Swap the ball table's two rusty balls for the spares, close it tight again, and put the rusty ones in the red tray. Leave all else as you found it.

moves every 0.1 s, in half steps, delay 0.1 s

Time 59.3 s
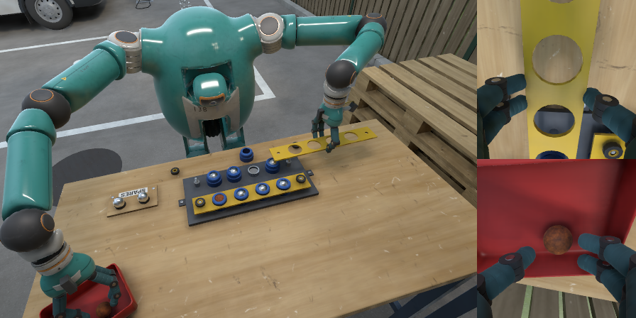C544 R419648296520595476577500564041t500470645i512529646m488529647e385577380 L564639410500600502524502403052t500534645i512465646m488465646e604575472

R501464551503478507500
R500488578504466509500
R502500598506456511500e438468534
R503504613505452513500e441466537
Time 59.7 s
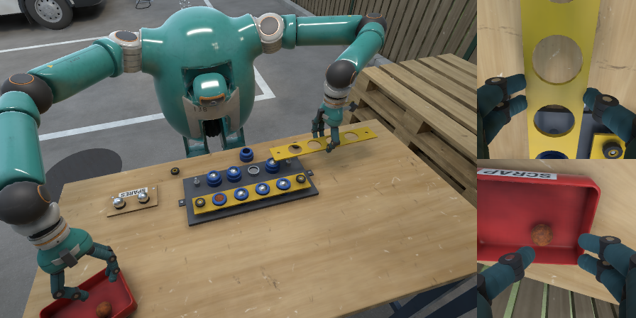C544 R419639306519596480566502575041t500470645i512529646m488529647e375569384 L564638410500600502524502403052t500534645i512465646m488465646e604575472

R504504619505452513500e446472536
R504506619505452513500e452478533
R504508617507450514500e461482531
R504506617507450514500e468484528
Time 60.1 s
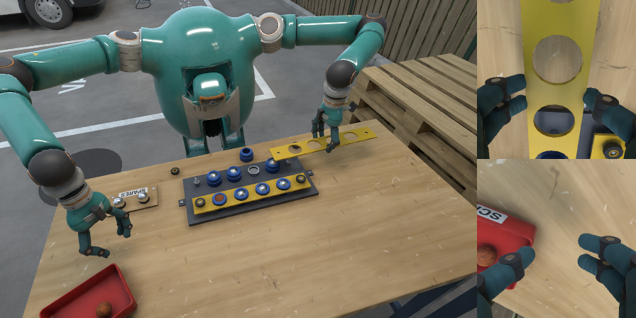C544 R420640331514598489536505593041t500470645i512529646m488529647e363563392 L564639410500600502524502403052t500534645i512465646m488465646e604576472

R504506617505450513500e472484527
R502508617505452513500
R503502611505454513500
R503506595506462511500
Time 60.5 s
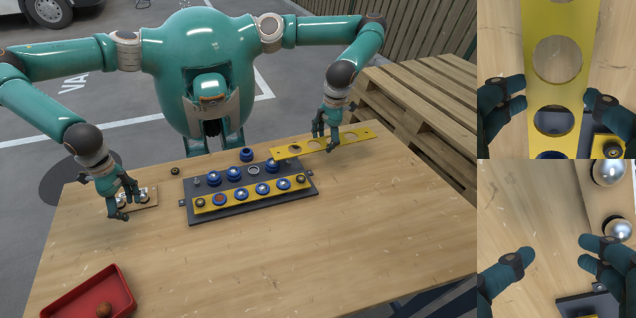C544 R420641357506600496499504600042t500470645i512529646m488529647e356560398 L564638410500600502524502403052t500534645i512465646m488465646e604575472

R502504568504472509500
R502502539503484505500
R501500516
R499500504502498500500
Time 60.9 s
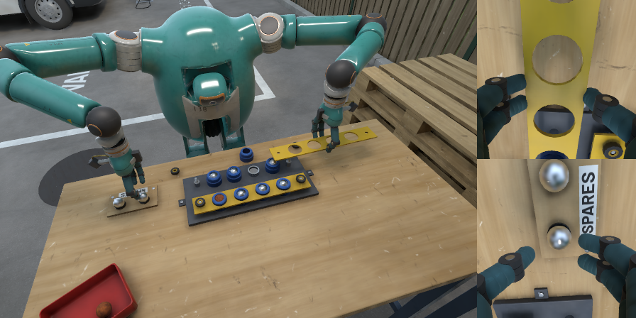C544 R421642373500600499477501597042t500470645i512529646m488529647e355559400 L564638410500600502524502403052t500534645i512465646m488465646e604575472

hold
hold
R503520496
R503540495
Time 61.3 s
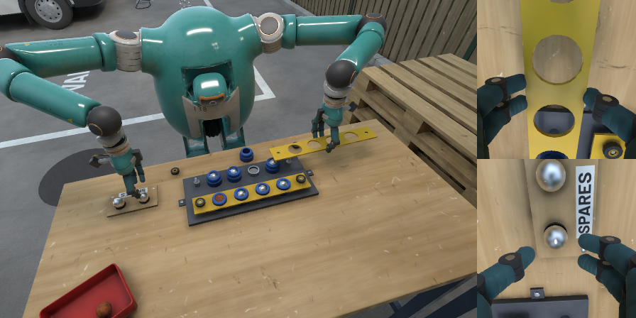C544 R420642373500600500476500597042t500470645i512529646m488529647e355559400 L564638410500600502524502403052t500534645i512465646m488465646e604575472

R503548496
R500544498t500504500i500497501m500495500e511514488
R500528500t500511500i500489501m500489500
R500510500t500509498i500493499m500492498
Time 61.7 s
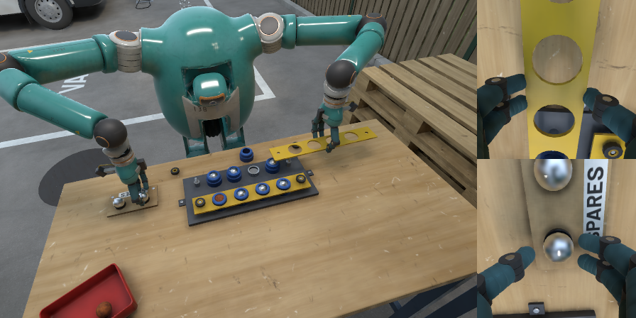C544 R421651372500600500476500597040t500471646i512529646m488528647e357563397 L564638410500600502524502403052t500534645i512465646m488465646e604575472

Rt500502500i500497500m500497500
R500500500t500502499i500497499m500497499
Rt500516494i500486496m500487496
Rt500529487i500476491m500477491
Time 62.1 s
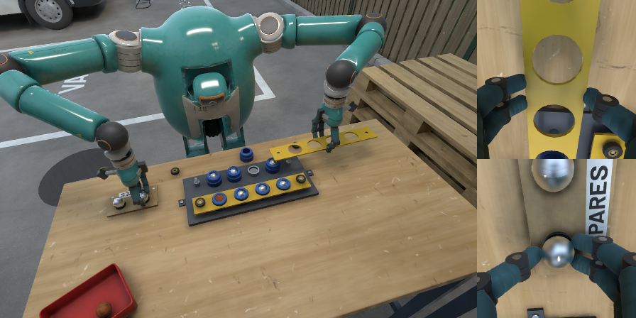C544 R421653372500600500476500597028t500477645i512523647m488521647e357563397 L564638410500600502524502403052t500534645i512465646m488465646e604575472

R500496500t500535480i500471487m500472487
R500480500t500533482i500473488m500474488
R502460500t500531484m500475489
R509446504t500529485i500474489
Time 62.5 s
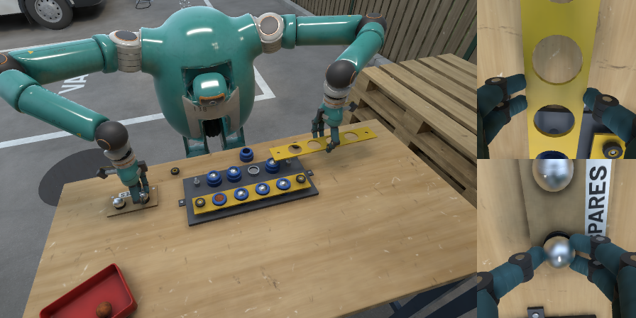C544 R421651372500600500476500597022t500481644i512520646m488519646e357563397 L564638410500600502524502403052t500534645i512465646m488465646e604575472

R523440507m500476490
R550456513t500528486i500475490
R577478520
R599494527e577498447
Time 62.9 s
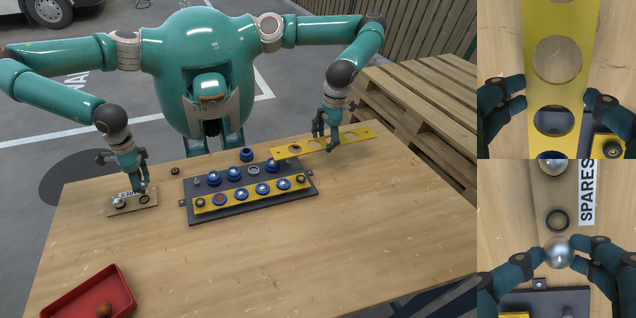C544 R427640374500600500476500597022t500481644i512520646m488519646e359559396 L563638410500600502524502403052t500534645i512465646m488465646e604575472

R610498531e593498444
R614500532e603502448
R614500532t500527487i500476490m500477491e608506455
R614498532e612506462
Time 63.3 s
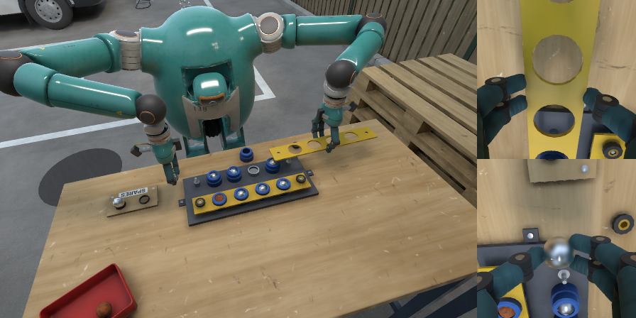C544 R450640380500600500476500597022t500481644i512520646m488519646e378559385 L564638410500600502524502403052t500534645i512465646m488465646e604575472

R614500532e614506471
R616498532e616506482
R614496532e614506493
R613498534e614510501
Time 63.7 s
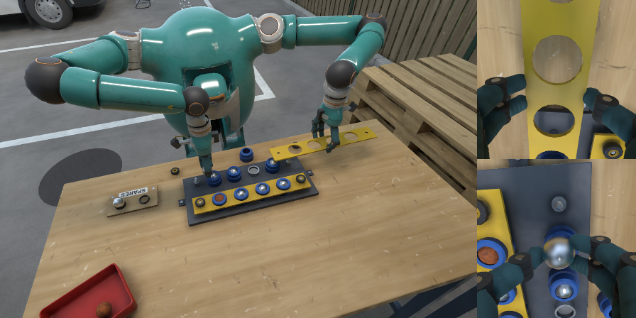C544 R475639387500600500476500597022t500481644i512520646m488519646e403560378 L564638410500600502524502403052t500534645i512465646m488465646e604575472

R611500534e611510509
R602502530e601510515
R587508524e584512518
R558522516
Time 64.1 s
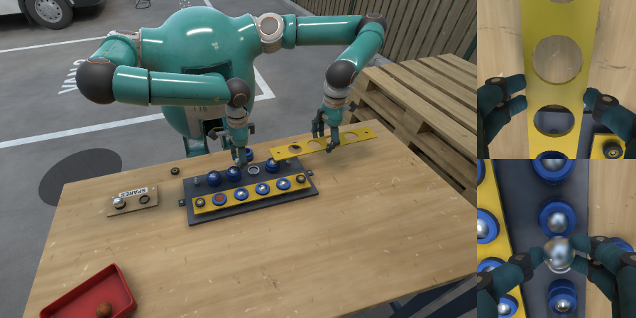C544 R499640394499600501476499597022t500481644i512520646m488519646e427562380 L564639410500600502524502403052t500534645i512465646m488465646e604575472

R531538509
R512544502
R502540500t500520491i500482493m500483493
R500524500t500507497i500494498m500494498
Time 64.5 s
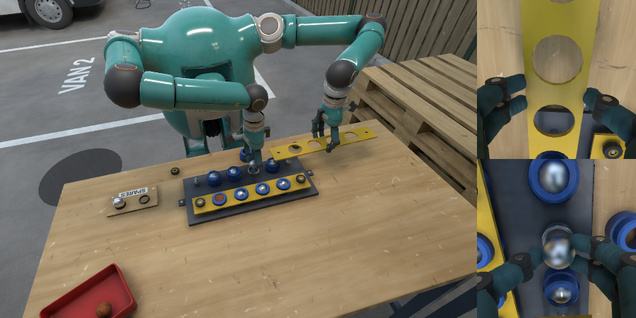C544 R507647397500600500476499597022t500481644i512520646m488519646e437568382 L564638410500600502524502403052t500534645i512465646m488465646e604575472

R498510500t500499500i500501500m500501500
Rt500498500i500502500m500502500
Rt500498500i500504500m500503500
Rt500497500i500505500m500504500
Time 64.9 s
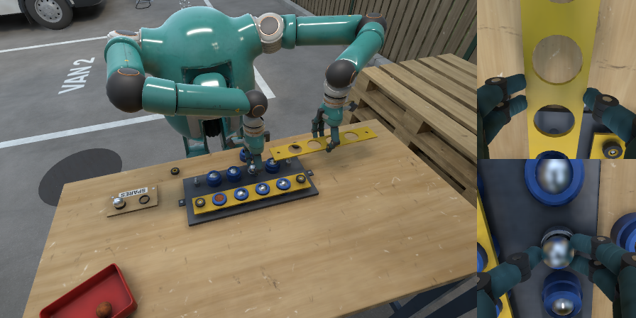C544 R507650397500600500476500597026t500478645i512521646m488520646e437570381 L564638410500600502524502403052t500534645i512465646m488465646e604575472

R500502500t500493500i500508500m500508500
Ri500506500
Rt500496501i500503501
R500490500
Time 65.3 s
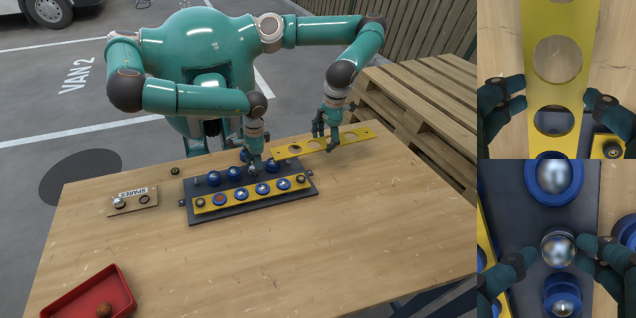C544 R507650397500600500476500597039t500472645i512528646m488527646e437570381 L564638410500600502524502403052t500534645i512465646m488465646e604575472

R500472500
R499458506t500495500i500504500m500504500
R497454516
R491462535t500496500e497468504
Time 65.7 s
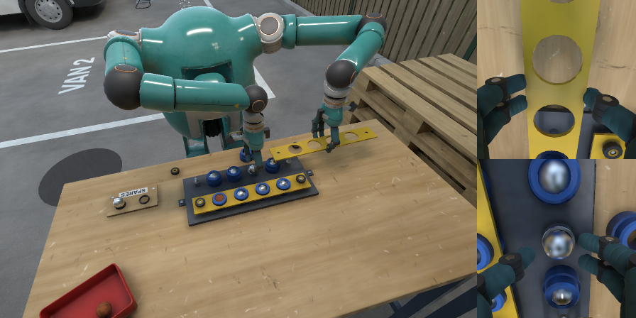C544 R507645397500600500476500597043t500470645i512529647m488530646e436567381 L564638410500600502524502403052t500534645i512465646m488465646e604575472

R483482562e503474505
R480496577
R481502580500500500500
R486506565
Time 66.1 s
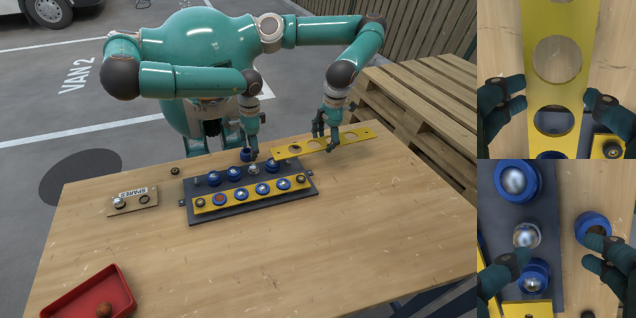C544 R504640409500600500476500597050t500466645i512533647m488533646e436562382 L564639410500600502524502403052t500534645i512465646m488465646e604575472

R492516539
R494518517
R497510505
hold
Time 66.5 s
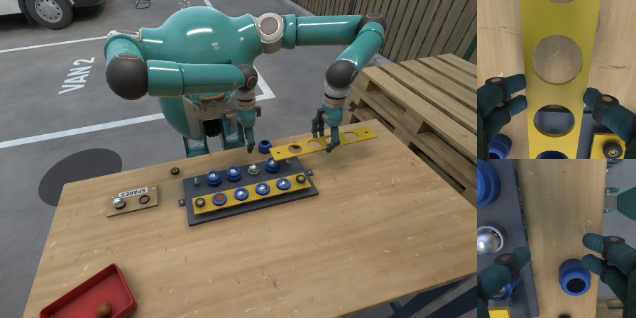C544 R502643419500600500476500597050t500466645i512533647m488533646e439563383 L564638410500600502524502403052t500534645i512465646m488465646e604575472

hold
R517500508 L517500506
R537500520 L539500510
R560500535e561502531 L564498516
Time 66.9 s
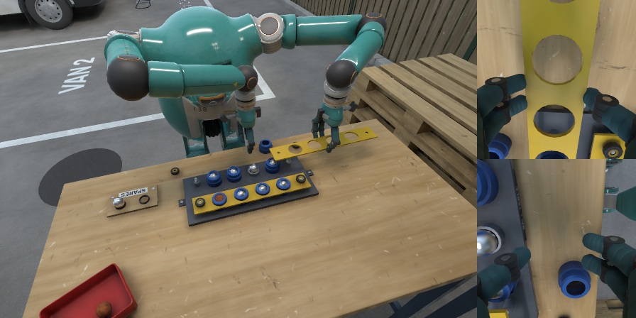C544 R503643419500600500476500597050t500466645i512533647m488533646e440563383 L565638410500600502524502403052t500534645i512465646m488465646e604575473

R575500542e573502540 L577498520
R566500538 L570498519
R545502528 L548500514
R524498513 L525496505
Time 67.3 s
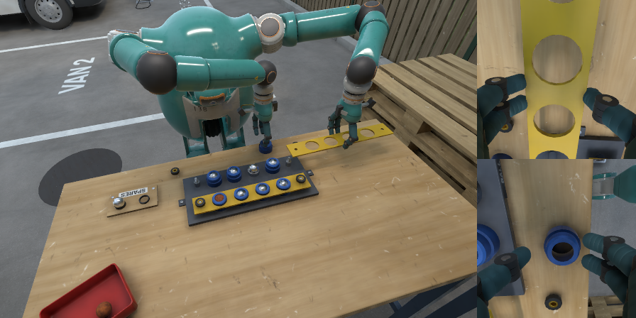C544 R517643427500600500476500597050t500466645i512533647m488533646e454564391 L579639414499600502524502403052t500534645i512465646m488465646e605569483

hold
hold
hold
R498518498
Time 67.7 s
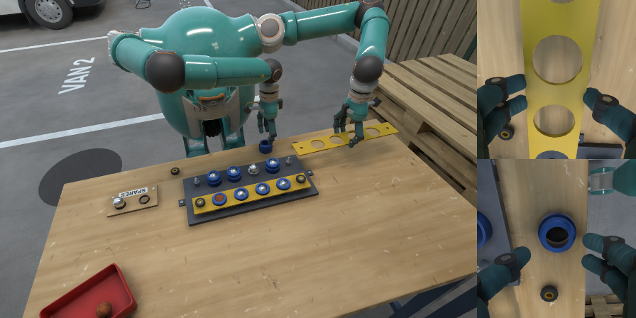C544 R520643429500600500476500597050t500466645i512533647m488533646e457565393 L583638415500600502524502403052t500534645i512465646m488465646e604567485

R496534497
R496540499
R498536500t500504500i500495500m500496500
R500524500t500505500
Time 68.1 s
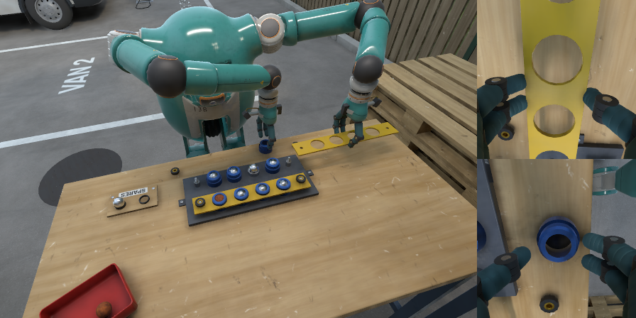C544 R519649428500600500476500597050t500466645i512533647m488533646e457568392 L583638415500600502524502403052t500534645i512465646m488465646e604568485

R500510500t500505500i500495500m500495500
Rt500505500i500494500m500496500
Rt500505500m500496500
R500500500t500501500i500499500m500500501
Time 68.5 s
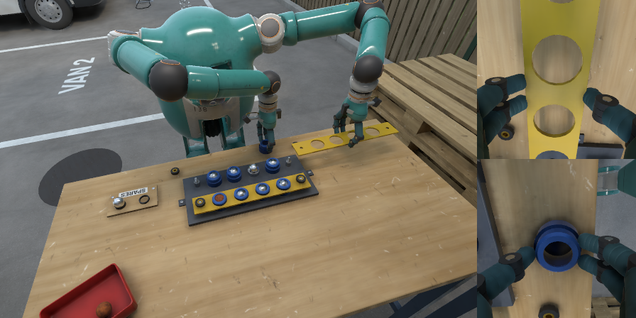C544 R519652428500600500476500597040t500471645i512528647m488528646e457570392 L583638415500600502524502403052t500534645i512465646m488465646e604568485

Rt500514496i500489497m500491498
R500498500t500526490i500479493m500481494
R500482502t500529487i500476491m500478492
R500460500t500525490i500477493m500480494
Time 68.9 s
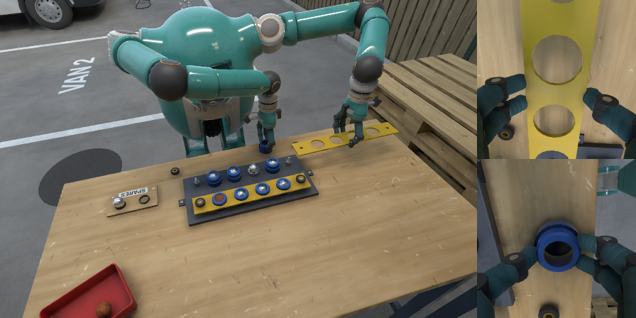C544 R519652428500600500476500597034t500475645i512526647m488525646e457570392 L583638415500600502524502403052t500534645i512465646m488465646e604568485

R497438493t500518494i500482495m500485496e488458498
R493428484t500515496i500484496m500488497
R485442464t500514496i500485496
R478466440t500514496m500489497
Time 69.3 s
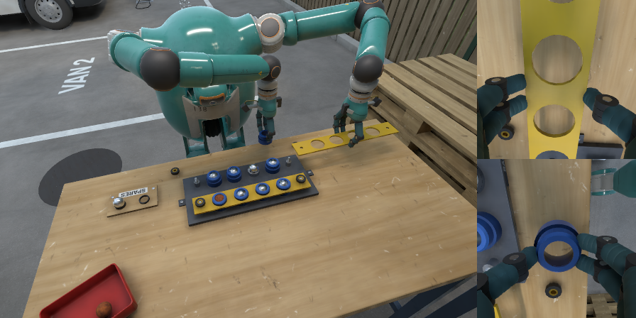C544 R518639426500600500476500597034t500475645i512526647m488525646e455563392 L583638415500600502524502403052t500534645i512465646m488465646e604567485

R469486414t500514496i500486497m500490498
R462496400t500513496i500487497m500491498
R461502404e437502470
R468506420t500512497i500488497e449500479
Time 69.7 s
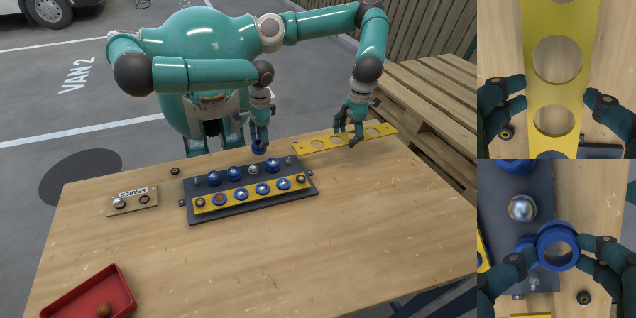C544 R511636407500600500476500597034t500474645i512526647m488525646e443562385 L583638415500600502524502403052t500534645i512465646m488465646e604568485

R481518447t500511497m500492498 Li500522495m500524492
R490532471i500489497
R496536489t500511497m500493498 L500500500
R498534498
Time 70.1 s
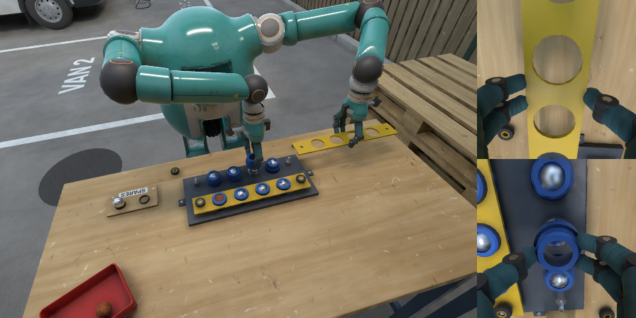C544 R507641397500600500476500597035t500474645i512526647m488525646e436564382 L583638415500600502524502403052t500534645i512465646m488465646e604568485

R500522502 Lt500471492i500523495
hold
hold
hold
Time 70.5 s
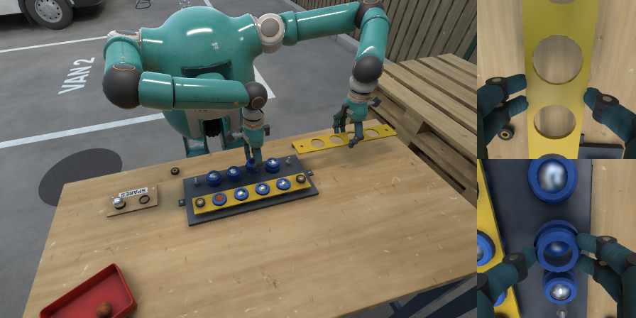C544 R507644397500600500476500597035t500474645i512526647m488525646e436567381 L583638415500600502524502403052t500534645i512465646m488466645e604568484

R500500500
R502502498
R502504498500500502500 Lt500472491i500521495m500523494
R500506500
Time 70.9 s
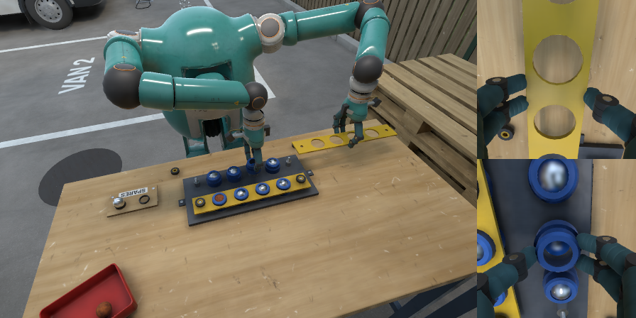C544 R507645397500600500476500597035t500474645i512526647m488525646e436567381 L583638415500600502524502403052t500534646i512465646m488466645e604568484

R500506500
R500506500
R500506500
R500506500
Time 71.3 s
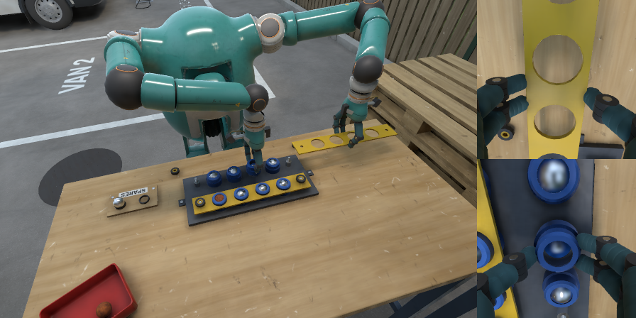C544 R507646397499600500476500597035t500474645i512526647m488525646e437568382 L583638415500600502524502403052t500534646i512465646m488466645e604568484

R500506500
R500506500
R500506500
R500508500
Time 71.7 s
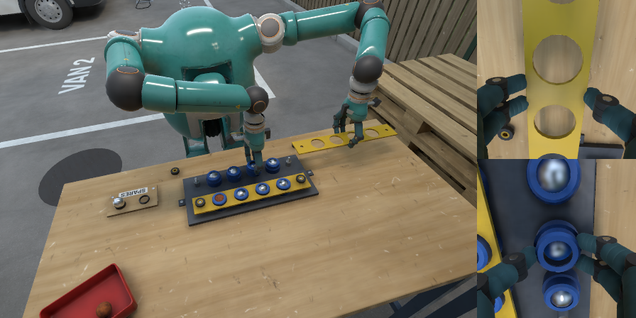C544 R507647397499600500476500597035t500474645i512526647m488525646e437569382 L583638415500600502524502403052t500534646i512465646m488466645e604568484

R500508500t500505499i500495499m500497500
R500508500t500501500i500499500m500499500
R500506500t500499500i500502500m500502500 Lt500473492m500522495
Rt500497500i500503500m500503500
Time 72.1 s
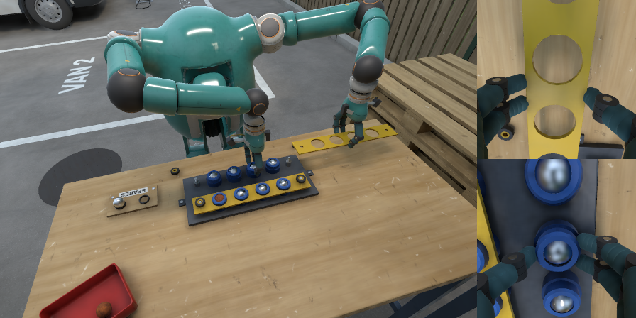C544 R507649397499600500476500597037t500473646i512527647m488526647e437570382 L583638415500600502524502403052t500534646i512465646m488466645e604568484

Rt500496500i500504500m500504500
Rt500494500i500505500m500506500
hold
hold
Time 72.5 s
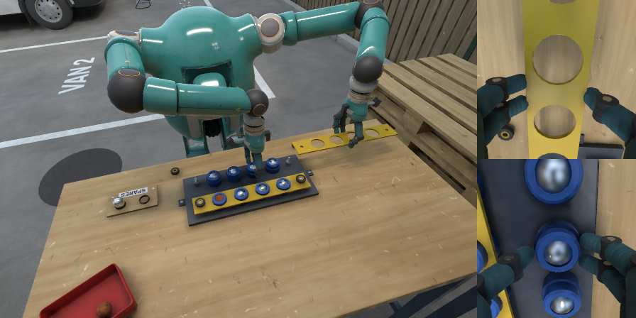C544 R507649397499600500476500597046t500468646i512532647m488531647e437570381 L583638415500600502524502403052t500534646i512465646m488466645e604568484

R500478500 L480498496
R496456501t500505500i500495500m500495500 L457498489
R484450501e480464498 L430500481
R465460503t500505500i500494500m500495500e465466493 L407500476
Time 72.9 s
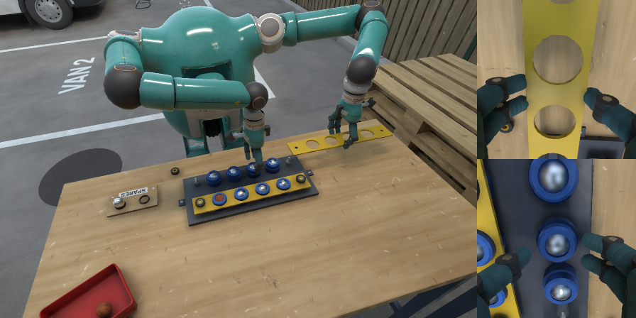C544 R507643397499600500476500597046t500468646i512531647m488531647e436567381 L576638413500600502524502403052t500534646i512465646m488466645e605569482

R432476504t500501500i500498500m500499500e436474484 L391500473
R400494508t500510498i500492498m500493499e410484481 L386500470498500498500
R382500508t500503500i500497500m500497500e393486486 L386498470
R373502510t500509497i500492498m500493498e383486492 L385498472
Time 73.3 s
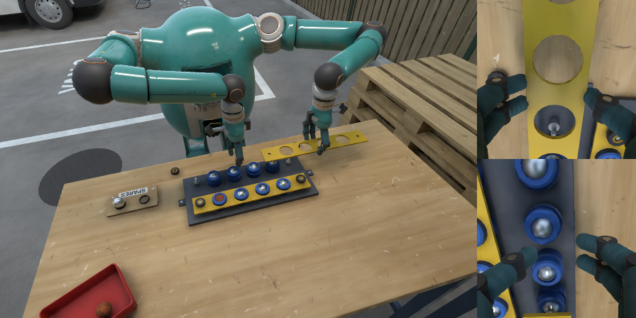C544 R490639398500600500476500597033t500475645i512525646m488526646e423562379 L553639407501600502524501403052t500534646i512465646m488466645e603579466

R371504512t500498500i500501500m500501500e378490499 L385500472
R371504510500500500500m500501500e373492510 L386500470
R371502510t500496502e370490524 L386498470
R375504511e372492534 L385500472
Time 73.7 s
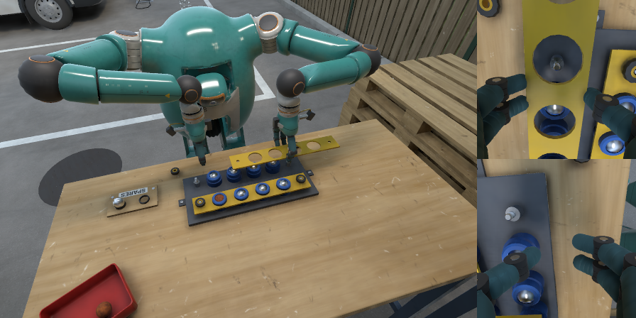C544 R462640400501600499476501597031t500475645i512524646m488524646e397559379 L528639401501600502524502403052t500534646i512465646m488466645e592588443

R394510510502500500500e392498539 L387500472498500498500e417506409
R421520508 L393500473e417482417
R453532502 L413506478e431482440
R480540500 L438514483
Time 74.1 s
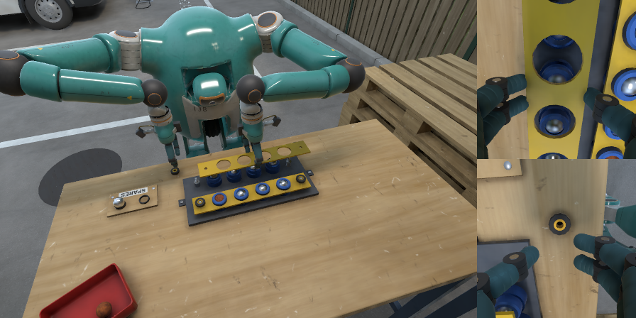C544 R441643402501600500476500597033t500474646i512524646m488525646e373559387 L504639396503600501523501403052t500534646i512465646m488466645e574589423

R496528501 L467524491
L486530497
L498520500
R500498500
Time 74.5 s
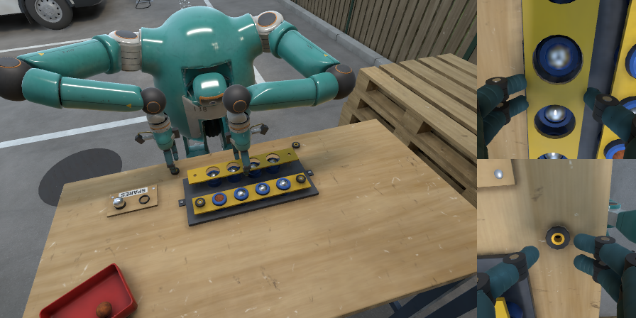C544 R440648402501600500476500597033t500474646i512525646m488525646e371562387 L497644394503600502524501403052t500534646i512465646m488466645e567591418

hold
hold
L500502500
L498506500
L500506500
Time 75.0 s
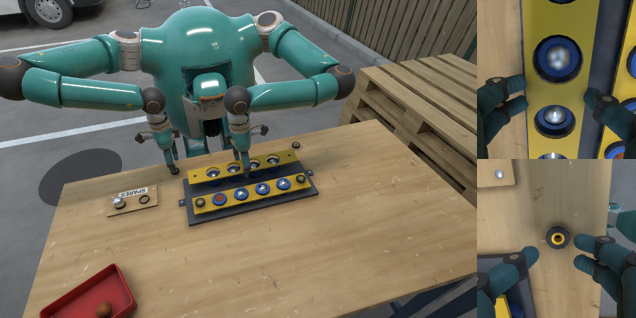C544 R440647402501600500476500597033t500474646i512525646m488525646e371562387 L497645394503600501524501403052t500534646i512465646m488466645e567591419

hold
L502502502
hold
L498500500
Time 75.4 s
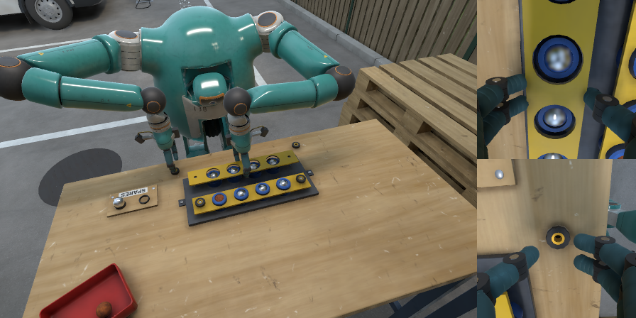C544 R440647402501600500476500597033t500474646i512525646m488525646e371562387 L497646394503600501523501403052t500534646i512465646m488466645e567592419

hold
L498500498
hold
L502500500
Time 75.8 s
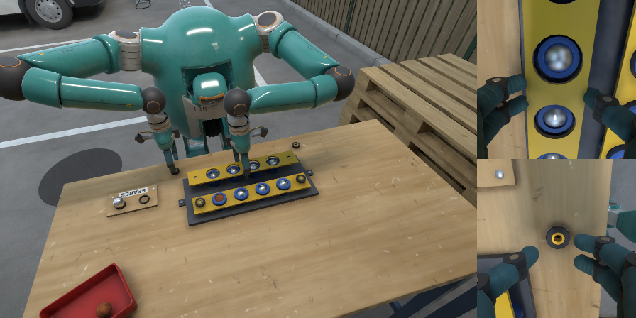C544 R440647402501600500476500597033t500474646i512525646m488525646e371562387 L497646394503600501523501403052t500534646i512465646m488466645e566592419

L502500500
L500502500
hold
L500502502
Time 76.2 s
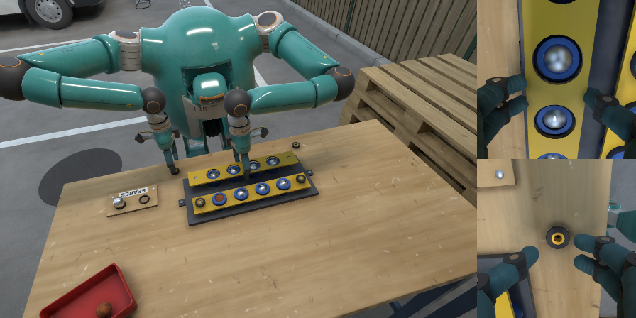C544 R440647402501600500476500597033t500474646i512525646m488525646e371562387 L497647394503600501523501403052t500534646i512465646m488466645e567592419

hold
hold
hold
L500500498
hold
